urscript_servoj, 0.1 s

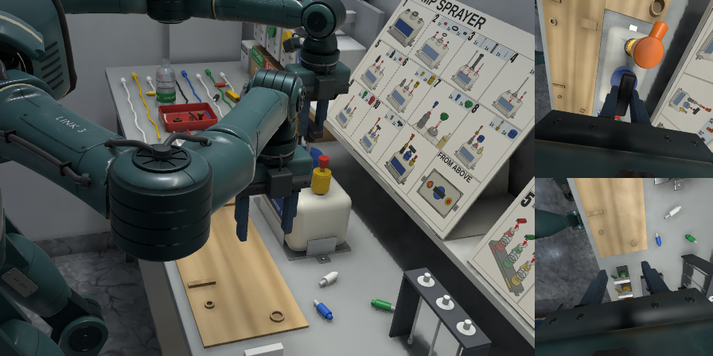R joints 90 64 -92 118 -91 89 142, 396 -273 187, 0 -1 -100, 100 1 0, 60. L joints 91 -6 -86 41 87 -93 -43, 576 -27 215, 0 1 -100, 100 0 0, 21. Torso joints 416. Base. Camera 119 -933 689, 33 80 -50, 94 -35 7
servoj([1.5743, 1.1226, -1.6088, 2.0534, -1.5875, 1.5497, 2.4870]) # right
rq_move(117) # right
servoj([1.5801, -0.1093, -1.5047, 0.7070, 1.5184, -1.6272, -0.7589]) # left
rq_move(206) # left
set_torso([0.416])
set_base([0.000, 0.000, 0.0000])

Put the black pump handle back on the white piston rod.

servoj([1.5695, -0.1094, -1.5071, 0.7069, 1.5127, -1.6191, -0.7588]) # left
rq_move(228) # left
